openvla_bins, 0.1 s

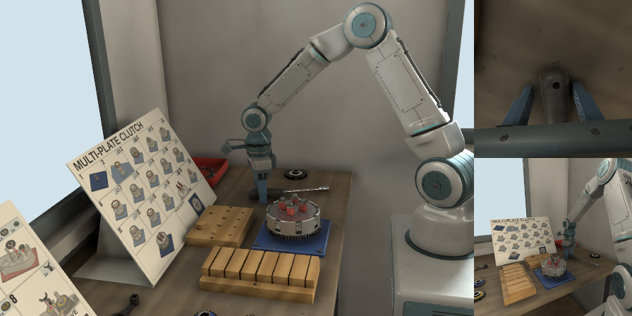R 66 101 1330, 6 93 35, -15 -34 93, 52. Base. Camera 1402, -6 -93 -35

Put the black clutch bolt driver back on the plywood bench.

128 128 128 128 128 128 120 128 128 128
